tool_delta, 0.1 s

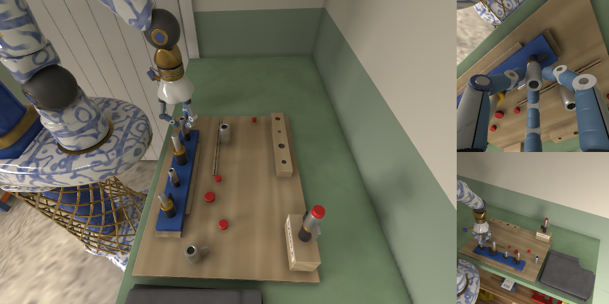R -150 439 494, -3 100 1, 93 2 37, 25, tips 0 -20 147, 20 11 147, -15 10 147. Base. Camera 1402, -3 76 65, 100 4 0

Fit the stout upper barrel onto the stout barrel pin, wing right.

R498499478500500500523t500488500i509506500m487506500 B500500500
